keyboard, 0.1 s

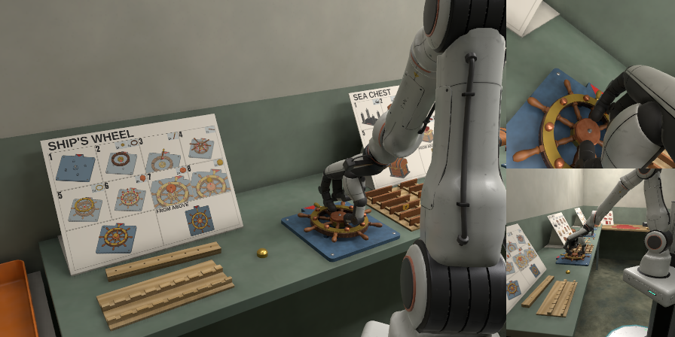R 212 568 1040, -1 100 0, -48 -1 88, 21, tips 23 37 155, 24 93 157, 9 64 89, -15 61 79, -31 60 72. Base. Camera 603, 0 38 92, 100 1 0

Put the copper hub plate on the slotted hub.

> x14 thumb 0 -4 1 index -1 2 2
